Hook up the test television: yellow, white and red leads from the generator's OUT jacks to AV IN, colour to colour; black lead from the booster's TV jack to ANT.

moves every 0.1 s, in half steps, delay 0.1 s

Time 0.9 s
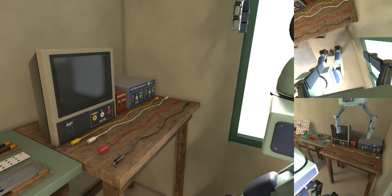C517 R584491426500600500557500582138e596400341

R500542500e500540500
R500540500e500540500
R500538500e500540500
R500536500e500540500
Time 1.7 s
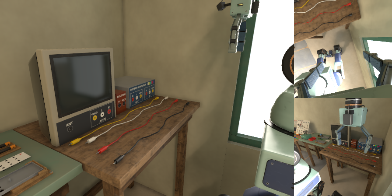C517 R584509426500600500557500582138e596418341

R500524500e503538497
R500510500e502522498
hold
hold
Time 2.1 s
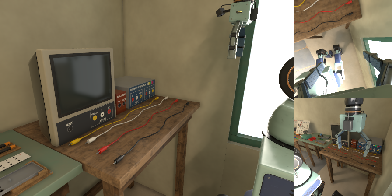C517 R584513426500600500557500582138e597426341

hold
hold
R495504505500502500460
R489508513500508502460
R474516528503518503460
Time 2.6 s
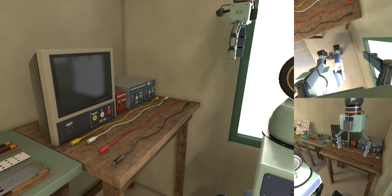C517 R584513426500600500558500582136e596425341

R457526545506526507460
R438536563506536509460
R427542576508544508460
R422546581510548508460
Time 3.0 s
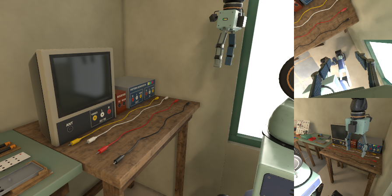C517 R575518436496600503573501569085e590425350

R419546580512550510460
R419546580514550507468
R419546580514550507500
R416546582516552507500
